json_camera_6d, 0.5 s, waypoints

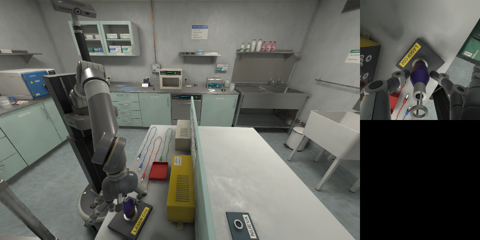R -205 333 503, 0 89 46, -95 14 -27, 49, tips 0 -37 175, 30 124 157, 0 35 178, -30 123 159. Base. Camera 1506, 1 -89 -46
{"arm": {"position": [-0.205, 0.333, 0.503], "rotation": [0.307, 0.438, -0.845, -0.952, 0.140, -0.274], "gripper": 0.049, "thumb": [0.000, -0.037, 0.175], "index": [0.030, 0.124, 0.157], "middle": [0.000, 0.035, 0.178], "ring": [-0.030, 0.123, 0.159]}, "base": [0.000, 0.000, 0.000]}

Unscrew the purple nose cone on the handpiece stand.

{"arm": {"position": [-0.206, 0.333, 0.504], "rotation": [-0.562, 0.379, -0.735, -0.827, -0.264, 0.496], "gripper": 0.040, "thumb": [0.000, -0.033, 0.175], "index": [0.030, 0.125, 0.157], "middle": [0.000, 0.031, 0.178], "ring": [-0.030, 0.125, 0.156]}, "base": [0.000, 0.000, 0.000]}
